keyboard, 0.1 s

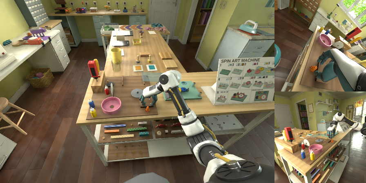R 69 545 470, 0 100 0, -99 0 12, 30, tips 15 24 124, 24 69 126, 6 69 125, -10 40 66, -21 40 59. Base. Head -23 42. Camera 617, 0 69 73, 100 0 0

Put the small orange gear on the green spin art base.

> d1 f11 s1
